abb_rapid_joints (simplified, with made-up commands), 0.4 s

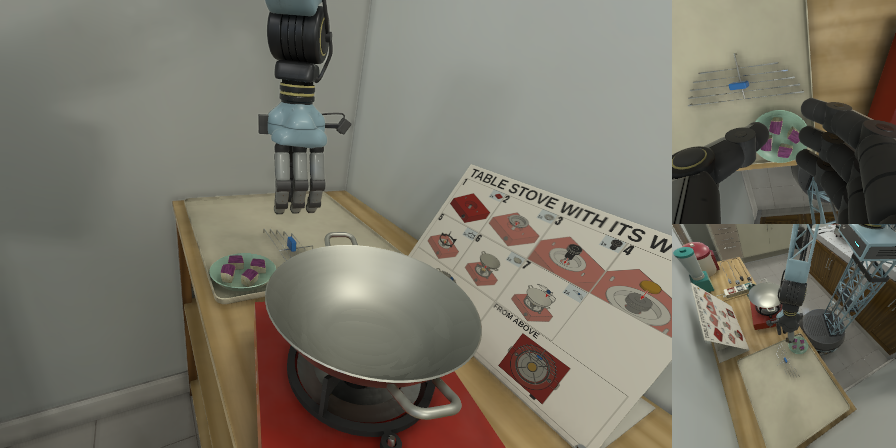R joints -30 59 21 93 -35 32 150, 572 505 181, 3 2 -100, 19 -98 -2, 30, tips 0 -28 176, 30 25 178, 0 26 178, -30 25 178. Torso joints 757. Base. Camera 558 -128 415, 15 90 -41, 99 -11 12
MoveAbsJ [-29.8,59.0,21.1,93.4,-35.4,32.2,150.3], v10, fine, tool0;
g_MoveTo 30.3;
Set_thumb [0.0,-27.8,175.8];
Set_index [30.3,25.2,178.2];
Set_middle [0.0,25.7,177.7];
Set_ring [-30.3,25.1,178.1];
Set_torso [757.1];
Set_base [0.0,0.0,0.0];

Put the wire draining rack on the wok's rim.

MoveAbsJ [-37.5,69.4,20.7,76.0,-35.7,42.8,143.2], v300, fine, tool0;
g_MoveTo 30.6;
Set_thumb [0.0,-28.2,175.7];
Set_index [30.3,24.7,177.8];
Set_middle [0.0,25.8,177.6];
Set_ring [-30.3,24.8,177.8];
Set_base [-0.1,0.0,0.0];
